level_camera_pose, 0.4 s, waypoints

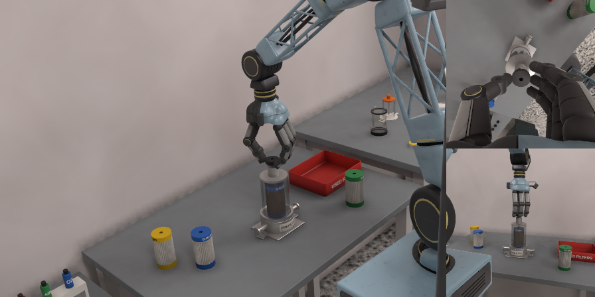R 56 730 1485, 1 100 -1, 93 -2 -37, 35, tips 0 -29 175, 30 25 177, 0 29 178, -30 25 177. Camera 966, -5 42 91, 99 11 0
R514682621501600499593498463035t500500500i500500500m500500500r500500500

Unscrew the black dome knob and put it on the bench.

R514682621501600499594500535017t500509498i500497500m500491499r500497500
